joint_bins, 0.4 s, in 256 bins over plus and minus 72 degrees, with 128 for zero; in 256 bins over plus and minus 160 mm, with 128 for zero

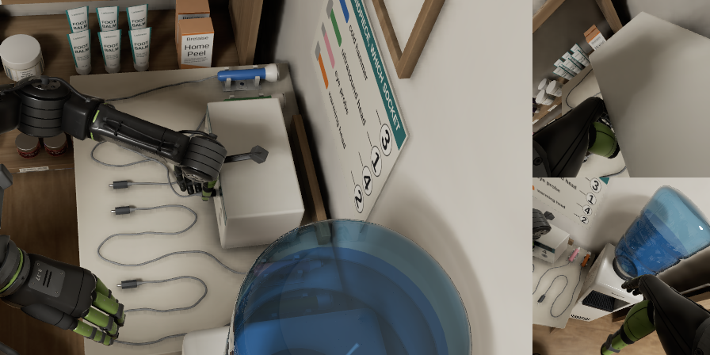R joints 109 18 -76 108 -104 103 -93, 425 3 377, 0 0 -100, 100 0 0, 96, tips 15 -12 123, 21 106 124, 4 106 125, -13 107 122, -28 104 102. L joints 60 36 -54 60 39 -103 120, 568 394 58, 10 -21 -97, 28 -93 23, 8, tips 13 -37 123, 20 -61 126, 3 -59 125, -13 -56 122, -27 -55 109. Torso joints 436. Base. Camera 599 -342 1309, 6 53 -84, 99 8 12

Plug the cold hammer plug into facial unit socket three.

128 128 128 128 128 128 128 255 128 128 128 128 128 128 128 128 128 128 128 128 128 128 128 127 129 128 131 129 125 129 50 126 155 137 129 109 133 127 116 131 128 119 128 127 120 128 128 128 128 128
